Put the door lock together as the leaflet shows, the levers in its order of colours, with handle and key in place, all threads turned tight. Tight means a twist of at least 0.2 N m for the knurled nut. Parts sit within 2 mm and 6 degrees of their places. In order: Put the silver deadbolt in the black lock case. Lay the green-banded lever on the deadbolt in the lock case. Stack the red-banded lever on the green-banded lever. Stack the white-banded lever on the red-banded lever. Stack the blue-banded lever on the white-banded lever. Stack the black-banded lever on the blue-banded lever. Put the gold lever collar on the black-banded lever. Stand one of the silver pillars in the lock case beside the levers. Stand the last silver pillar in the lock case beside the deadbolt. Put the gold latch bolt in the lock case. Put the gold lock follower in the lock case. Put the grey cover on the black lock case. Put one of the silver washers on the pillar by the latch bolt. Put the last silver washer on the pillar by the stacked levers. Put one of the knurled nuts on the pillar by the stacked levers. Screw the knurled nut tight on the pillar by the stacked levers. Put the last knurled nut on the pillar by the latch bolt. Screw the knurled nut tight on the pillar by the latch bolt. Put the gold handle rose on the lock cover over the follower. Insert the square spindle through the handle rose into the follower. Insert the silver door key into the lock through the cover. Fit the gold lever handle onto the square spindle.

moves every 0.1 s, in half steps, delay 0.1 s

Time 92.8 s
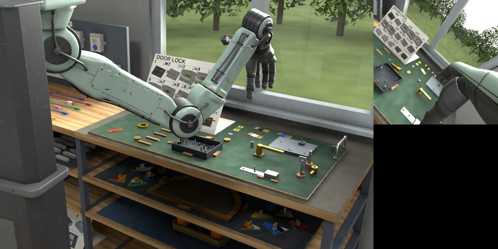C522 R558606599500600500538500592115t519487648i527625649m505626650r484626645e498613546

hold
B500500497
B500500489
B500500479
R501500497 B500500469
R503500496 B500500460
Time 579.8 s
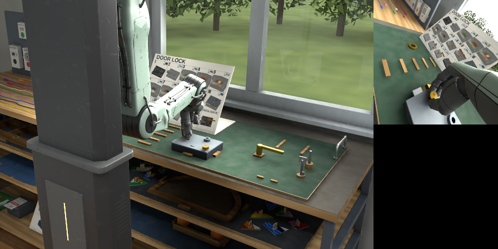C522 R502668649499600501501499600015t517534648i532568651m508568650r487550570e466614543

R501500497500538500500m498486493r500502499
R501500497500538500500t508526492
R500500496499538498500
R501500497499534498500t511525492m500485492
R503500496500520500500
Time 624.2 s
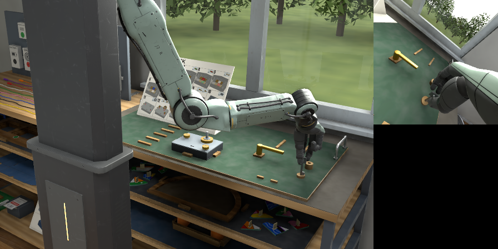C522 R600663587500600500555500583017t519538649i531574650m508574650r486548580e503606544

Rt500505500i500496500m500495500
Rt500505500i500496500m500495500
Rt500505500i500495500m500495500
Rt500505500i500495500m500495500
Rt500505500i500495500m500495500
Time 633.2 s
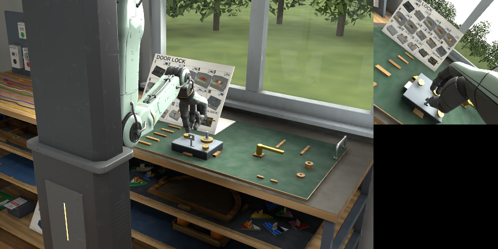C522 R505653633501600505552496585017t519538648i531574650m508574649r486548580e457613525

R480500578496502502500
R479508585497502499500
R480520587497502499500
R479532581498504501500
R482544573
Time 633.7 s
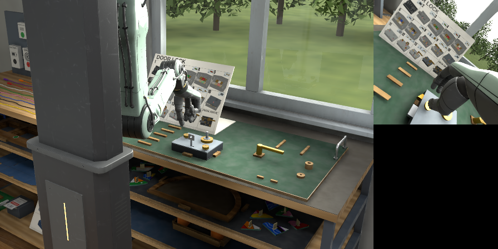C522 R500655653501600502553498585026t519534648i531579650m508579649r486548580e464614543

R486554555500502500500
R492558536
R496554518500500500500
R498550505
R501540502
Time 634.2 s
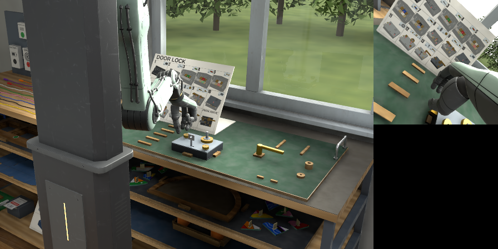C522 R497670667500600500555500584026t519534648i531579650m508579649r486548580e466613555

R500530500
R500516500
hold
hold
R506500495
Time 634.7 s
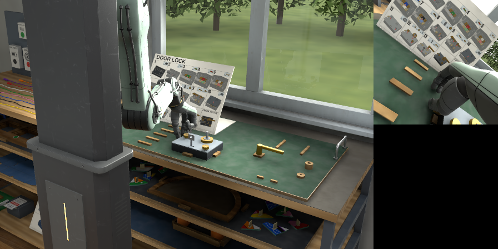C522 R497676667500600500555500583026t519534648i531579650m508579649r486548580e466613555

R511500492
R513500491
R511500492
R509500495
hold
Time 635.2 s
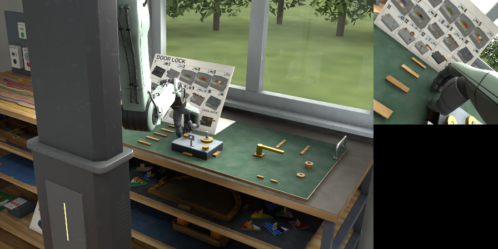C522 R500676665500600500555500583026t521534648i531579650m508579649r486548580e467613554

hold
hold
R494488501
R491476505
R493466504
R498462501
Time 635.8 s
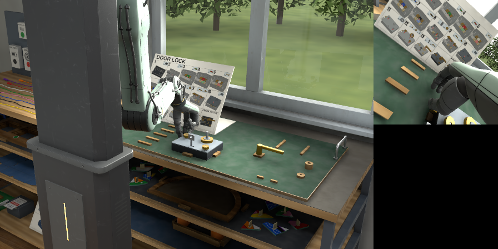C522 R499673666500600500555500583026t519534648i531579650m508579649r486548580e467613554

R500470500
R500478500
R500486500
hold
hold
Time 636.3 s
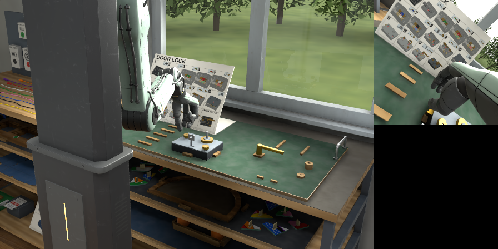C522 R499666666500600500555499584026t519534648i531579650m508579649r486548580e467613554

hold
R516480492t500498500i500502500m500502500
R534462482
R553460472
R571466463
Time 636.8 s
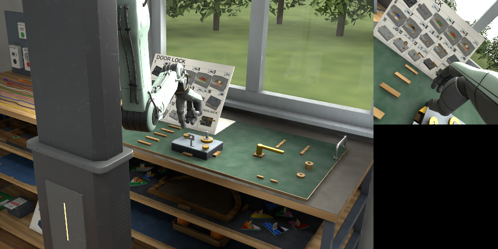C522 R503661663500600500555500584029t519532648i531580650m508580649r486548580e467613553

R583474456
R589480454
R589486451
R589490451
R591494450
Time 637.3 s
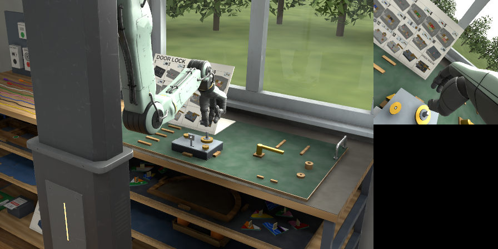C522 R524655652500600501555500584030t519532648i531581650m508581649r486548580e470613550

R592496452
R590500453
R590504453
R592506452
R589508451
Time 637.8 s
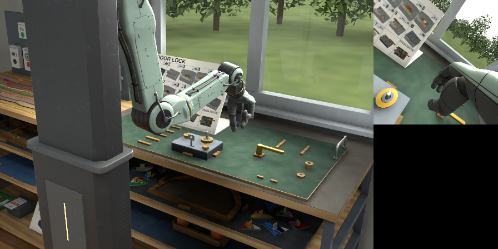C522 R552655637500600501555500584030t519532648i531581650m508581649r486548580e477612551

R584512454
R577516457
R567518465
R553522472
R537526481
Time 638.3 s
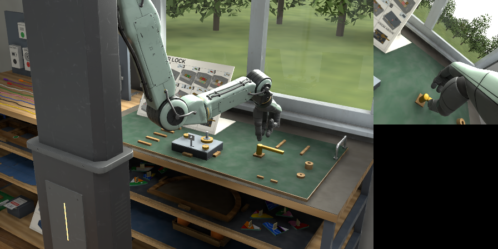C522 R574659625500600501555500584030t519532648i531581650m508581649r486548580e487610553

R524526485
R511516492
R502504499
hold
hold
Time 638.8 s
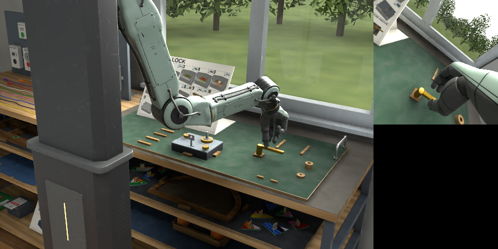C522 R578663623500600500555500584030t519532648i531581650m508581649r486548580e490609553

hold
hold
R491512505
R486526507
R489530506
R496526502
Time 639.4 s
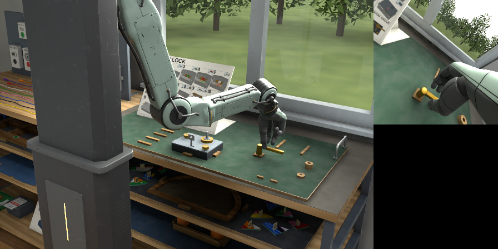C522 R577666624500600500555500584030t519532648i531581650m508581649r486548580e489610553

R500516500
hold
hold
hold
Rt500503500i500497500m500498500
Rt500504500i500496500m500496500
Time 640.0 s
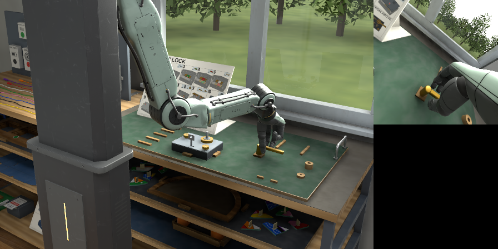C522 R576670624500600500555500584030t519532648i531581650m508581649r486548580e489610553

Rt500504500i500496500
Rt500504500i500495500m500496500
Ri500495500m500496500
Rt500503500i500495500
Rt500503500i500495500m500496500
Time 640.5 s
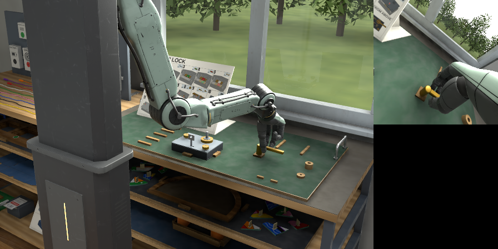C522 R576670624500600500555500584018t519538648i531573650m508575649r486548580e489610553

Rt500503500i500495500m500496500
Rt500503500i499500500m500496500
Rt500504500m500496500
Rt500505499i499495499m500498500
Rt502519493i499488496m499492496r500500497
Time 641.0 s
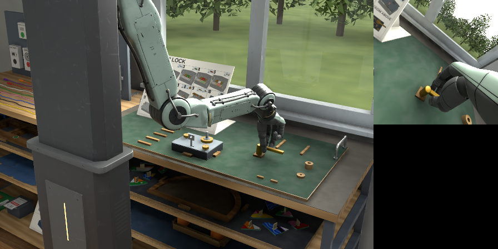C522 R576669624500600500555500584012t520540649i530572650m508570650r486548580e489610553

Rt504531486i497482493m499486492r500500496
Rt504535484i497481492m499484491
R500496500i496481493m499484492r500500497
R500492500i497481492r500500497
R500486500r500500497
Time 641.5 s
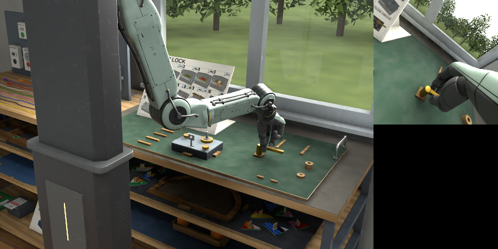C522 R576670624500600500555500583008t520543648i531569650m509569649r486548576e489610553

R500482500i497480492r500501497
R500480500r500501497
R500476500
R499478498r500501497
hold
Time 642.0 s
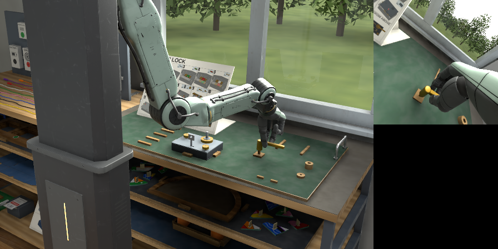C522 R576664624500600500555499584008t520543648i531569650m508570649r486549571e489610553

R500496500
Rr500501498
hold
hold
R490474503500502500500
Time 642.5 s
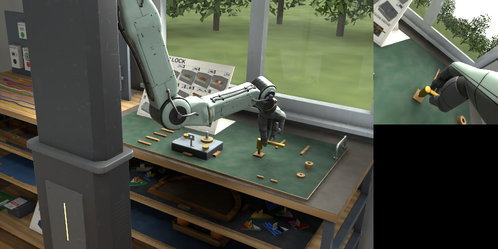C522 R576664624500600500555500584008t519543648i531569650m508570649r486551567e489610553

R478450505
R455444512
R433450519500500500500
R417460523502502499500
R407472529502502499500
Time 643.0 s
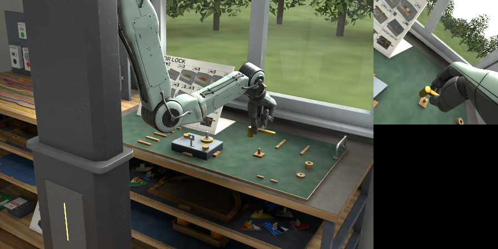C522 R567653627501600501556499583008t519543648i531569650m508570649r486551567e483611551

R402482529
R404490528500502500500
R412498526502502499500
R420504524
R431510520t506534485r500501500
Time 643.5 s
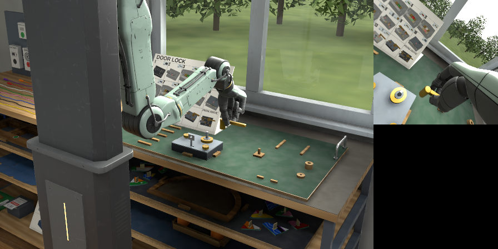C522 R541648634503600502558497582008t519543648i531569650m508570649r486551567e470614545

R445512515500500500500
R461518511
R472518508
R486512503
hold
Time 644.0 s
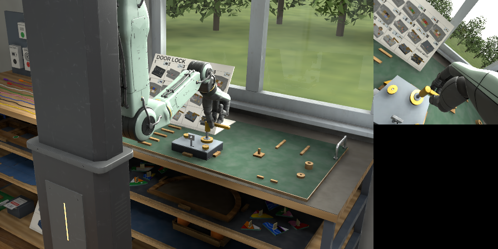C522 R527653638503600501558497582008t520543648i531569650m508570649r486552567e465614541

hold
R500498500
hold
R501498502
R501498502
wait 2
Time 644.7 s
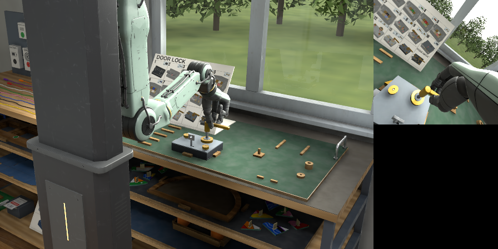C522 R527653639503600502558497582008t520543648i531569650m508570649r486552567e465614540

hold
R500500500
R500504500
R500508500i495480491
hold
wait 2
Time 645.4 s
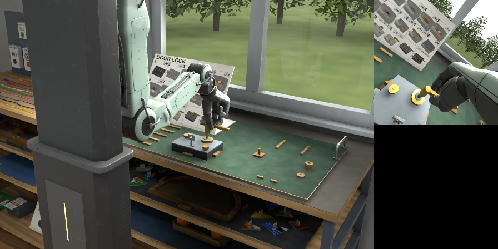C522 R527654639503600502558497582008t520542648i529569650m508569649r486552567e465614540

R500500500
R500506500503498501500
R500514500504496503500
R502518499502494504500
R502516499503494505500
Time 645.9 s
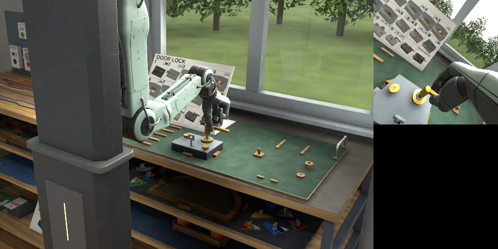C522 R527656639501600503556497583008t520542648i528569650m508569649r486552567e464614540

R501516502505494504500
R502516499502494504500
hold
R500500500
hold
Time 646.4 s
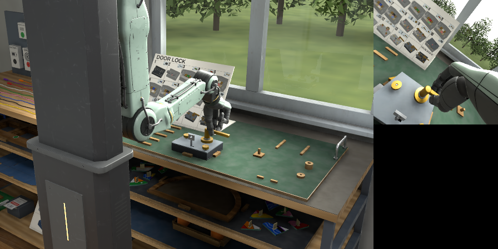C522 R527660639498600505552497585008t520542648i528569650m508569649r486552567e465614540

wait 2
R498502501
R498504501
R500504500
hold
R499502498
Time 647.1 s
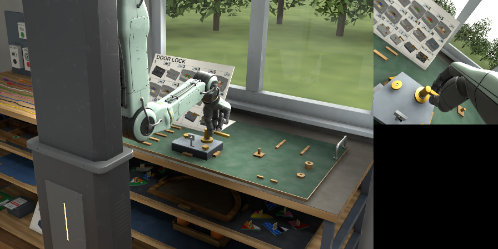C522 R527660639498600505552497585008t520542648i528569650m508569649r486552567e465614540

hold
Rt504534485
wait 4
R497504499t502518494i500489496m499492496
Rt501500500i500499500m500499500
Rt500499500i500501500m500501500
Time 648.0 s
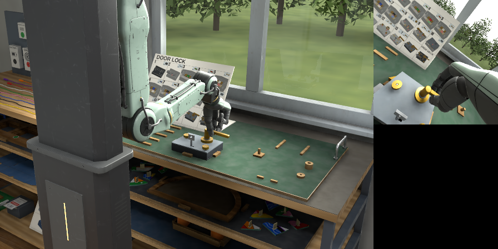C522 R527661639498600505552497585008t519542648i529569650m508569649r486552567e464614540

hold
Rt500500499i499501500m500501500
Rm500501500
R500500500t500496500i499505500m500505500r500500501
Rt500493500i501507499m500508500r500498505
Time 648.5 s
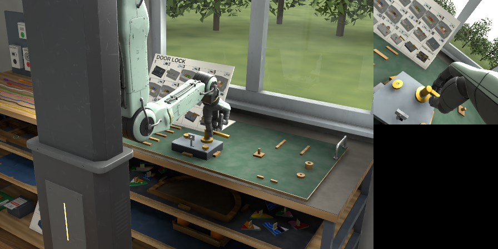C522 R527661639498600505552497585013t519540648i528572651m508571649r486552567e464614540

Rt500494501i502507499m500506500r500499506
Rt500497501i502503500r500499506
R500492500i502500500r500499506
R500482500t500501500r500499505
R500472500r500498505
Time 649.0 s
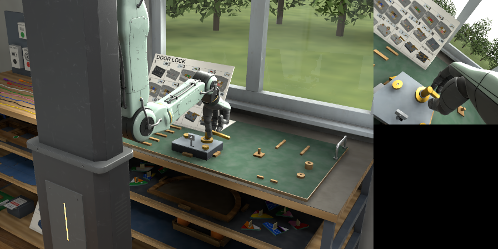C522 R527660639498600505552497585026t519534649i530578650m508578649r486550576e464614540

R500464500
R500468500
hold
hold
hold
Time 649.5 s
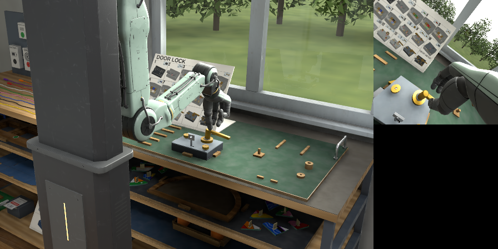C522 R527653639498600505552497585025t519535649i531578650m508578649r486548580e465614540

hold
R504514500495506498500
R508528498491510496500
R506532499494508497500
R503528501
R500516500
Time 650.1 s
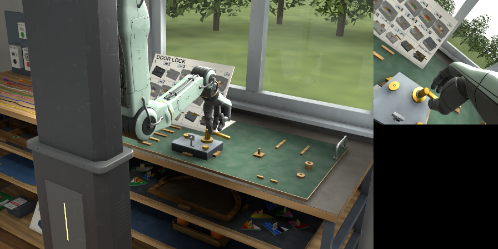C522 R528658638500600500557500582025t519535649i531578650m508578649r486548580e465614541

hold
hold
hold
Rt500503500i500497500m500497500
Rt500504500i500496500m500496500
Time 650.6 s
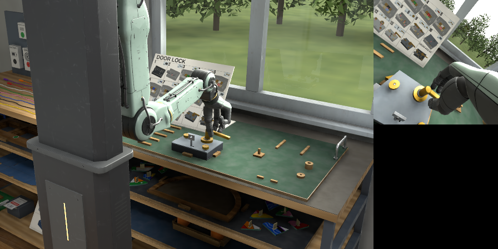C522 R528660638500600500557500582025t519535649i531578650m508578649r486548580e465614541

Rt500504500i500495500
Rt500504500i500495500m500496500
Rt500504500i500495500m500496500
Rt500504500i500495500m500496500
Rt500499500i500497500m500496500
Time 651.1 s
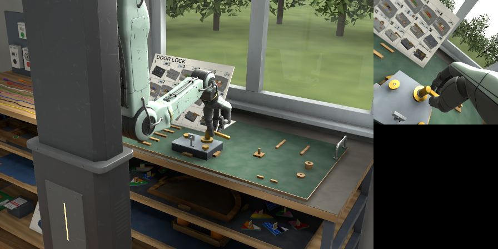C522 R528660638500600500557500582012t519540649i531571650m508572649r486548580e465614541

Rt500501500i500499500m500501500
Rt501514496i498493498m500495498r500500499
Rt503529489i497487495m499490495r500500496
Rt505537483i496482492m499483492
Rt505535484i497481492r500500496
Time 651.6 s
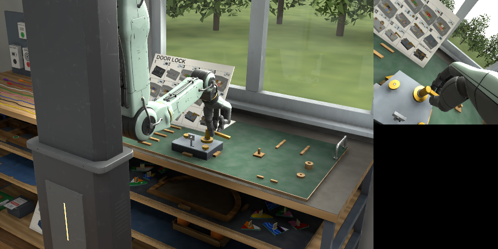C522 R528660638500600500557500582008t519543648i530570650m508570649r486548577e465614541

Rm499483492r500500497
R500498500r500500497
R500496500m498483491r500501497
Rr500501497
R500498500
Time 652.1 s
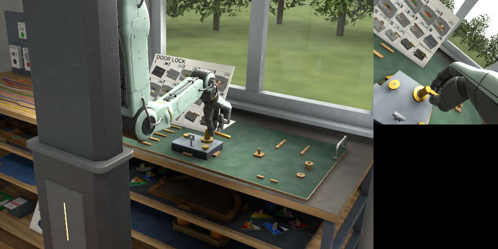C522 R528660638500600500557500582008t520543648i532569650m510570649r486549572e465614541

Rr500501497
hold
R496496502498500496500
R491494505495502487500r500501498
R488494506494502480500
R487494505494502480500
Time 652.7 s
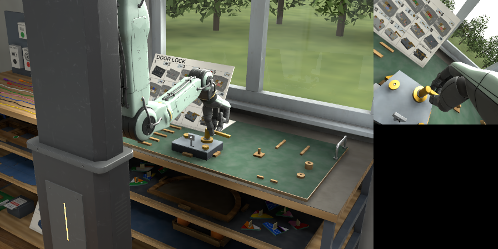C522 R528660639505600499557498582008t520543648i532569650m510570649r486550568e465614540

R490494503494502485500
hold
hold
hold
R505502497507500510500
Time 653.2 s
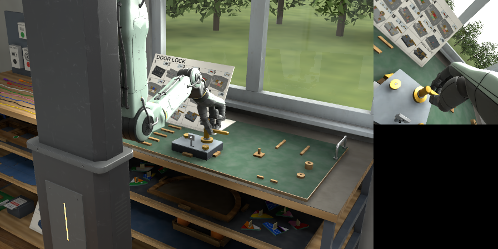C522 R526659639516599495558495581008t520543648i532569650m510570649r486551567e464614539

R508506494513500516500
R506504495508502511500
hold
hold
hold
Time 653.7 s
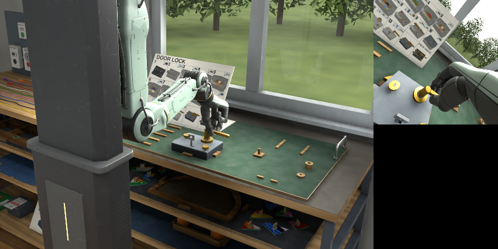C522 R527660638508600500559495581008t520543648i532569650m510570649r486551567e463614539

hold
hold
R500500500
R500504500
R500506500t506534485m497482491r500501500
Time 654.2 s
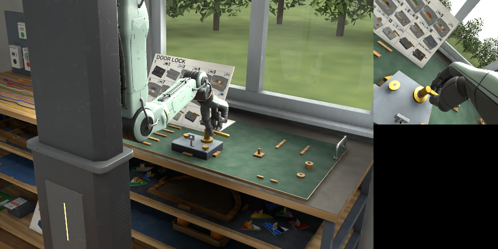C522 R527660639508600500559495581008t520543648i532569650m510570649r486551567e463614539

hold
hold
Rt503518494i498490497m499491496
Rt499500500i500499500m501500500r500499500
Rt500499500i500501500
Rm500501500
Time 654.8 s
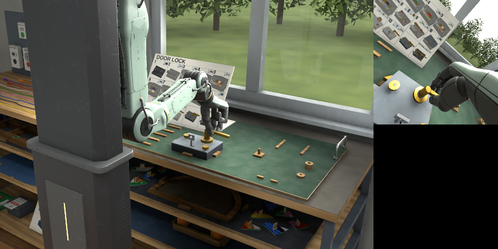C522 R527660639508600500559495581008t520543648i532569650m509570649r486552567e463614539

Rt500500499i500501500
Ri500501500m500501500
Rt500496500i500505500m500505500r500500501
Rt501493500i500508499m499508499r500498506
Ri499506500m499506500r500497507
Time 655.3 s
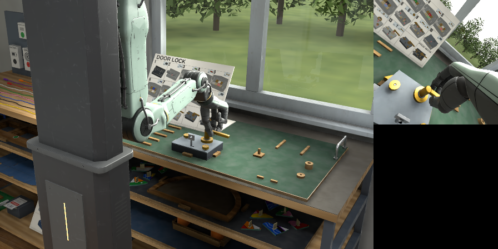C522 R527661639508600500559495581014t519540648i532572650m510573650r486551567e463614539

Rt500497500i499503500m499502500r500498508
R500494500r500500506
R500484500r500500505
R500472500
R500464500
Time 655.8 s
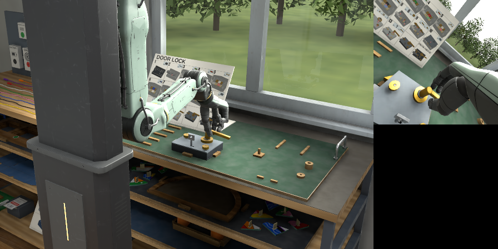C522 R527659639508600500559495581025t519534648i531578650m509578649r486548578e463614539

R500470500
R501486502
hold
R500500500
hold
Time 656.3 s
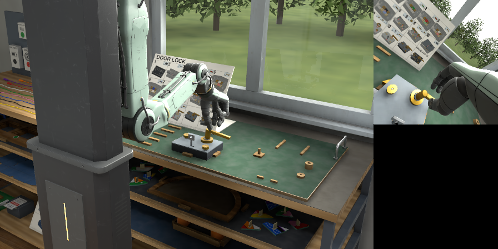C522 R527653639508600500559495581025t519534648i531578650m509578649r486548579e464614540

R502508499500496504500
R508522498500492513500
R511530499500492513500
R506530499
R502522499
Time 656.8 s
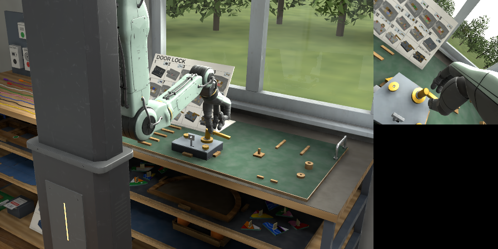C522 R528658638501600501556499583025t519534648i531578650m509578649r486548579e465614541

hold
hold
R500500500
hold
Rt500502501i500496500m499497501
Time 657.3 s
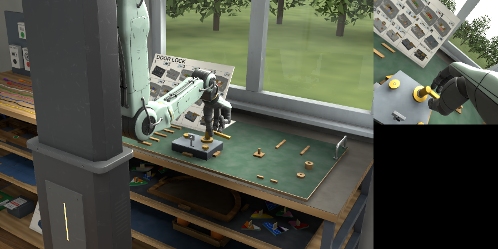C522 R528660638501600501555499583025t519534648i531578650m509578649r486548579e465614541

Rt500503501i500494500m499496501
Rt500504500m500495500
Rt500505500i500494500m500494500
Rt500505500i500494500m500494500
Rt500504500i500494500m500495500
